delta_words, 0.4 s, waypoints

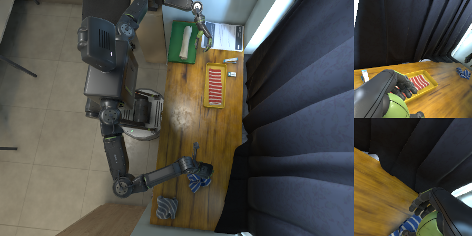R 144 1023 -69, -1 100 1, 95 2 -30, 37, tips 15 21 124, 21 73 125, 4 73 125, -13 73 122, -28 76 109. L 142 981 633, -34 55 -76, -92 -1 40, 36, tips 15 -21 125, 21 -72 125, 4 -72 125, -13 -72 122, -27 -75 110. Base. Camera 1922, 0 98 20, 100 0 0

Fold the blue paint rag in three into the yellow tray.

R left 8 up 2 near 27 cw 1 close 1t500500500i500500500m500500500r500500500l500500500 L left 9 up 4 away 4 tipnear 3 cw 1 tipleft 1 open 1t500500500i500501500m500500500r500500500l500500500 B500500500
